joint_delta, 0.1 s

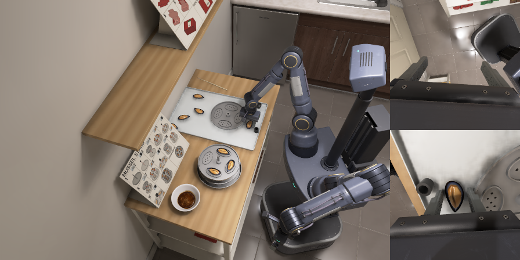R joints 34 13 6 126 -33 36 -57, 306 -359 22, 0 0 -100, 82 -57 0, 49. L joints -6 3 -21 106 -16 65 -54, 377 343 181, 6 -6 -100, -70 -71 0, 110. Torso joints 512. Base. Camera 664 682 1503, -2 -59 -81, -98 16 -10

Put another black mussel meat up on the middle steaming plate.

R500503498501496495503500 B500500500
